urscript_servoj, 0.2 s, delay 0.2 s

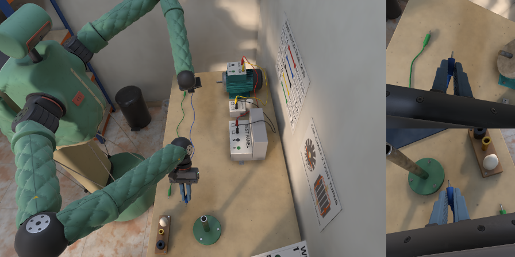R joints 111 58 -127 119 70 -100 -25, 660 -444 906, 1 -60 -80, -100 6 -6, 12. L joints 112 29 -125 116 91 -98 -2, 659 177 930, 1 61 -79, 99 10 8, 11. Torso joints 622. Base. Camera 830 -833 1842, -13 61 -78, 99 5 -13
servoj([1.9451, 1.0161, -2.2232, 2.0839, 1.2296, -1.7387, -0.4446]) # right
rq_move(228) # right
servoj([1.9625, 0.5023, -2.1810, 2.0312, 1.5921, -1.7076, -0.0351]) # left
rq_move(228) # left
set_torso([0.622])
set_base([0.000, 0.000, 0.0000])

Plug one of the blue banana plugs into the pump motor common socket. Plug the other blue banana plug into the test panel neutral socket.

servoj([1.9804, 1.0068, -2.0704, 1.9953, 1.4146, -1.6466, -0.3990]) # right
rq_move(255) # right
servoj([2.0565, 0.6382, -2.0828, 1.9735, 1.6399, -1.6323, -0.0252]) # left
rq_move(255) # left
set_base([0.000, 0.000, -0.0006])
